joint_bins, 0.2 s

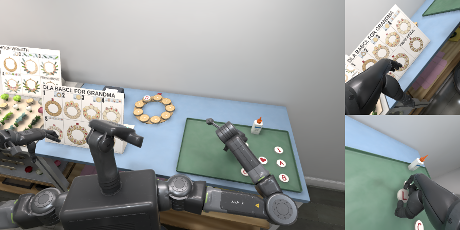R joints 102 111 -64 133 70 -94 72, 340 -507 44, 0 0 -100, 60 -80 0, 22, tips 17 21 107, 17 71 107, 6 45 63, -10 42 56, -22 42 51. L joints 103 96 -40 130 120 -84 6, 339 308 146, 3 -3 -100, -79 61 -4, 96, tips 15 12 123, 21 -106 124, 4 -106 125, -13 -107 122, -28 -104 102. Torso joints 107. Base. Camera -246 -168 880, 70 -7 -71, -11 -99 -1

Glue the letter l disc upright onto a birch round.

119 83 138 120 119 109 144 17 128 128 128 128 128 128 128 128 128 128 128 128 128 128 128 128 128 128 128 128 128 128 255 128 128 128 128 128 128 128 128 128 128 128 128 128 128 128 128 128 128 128
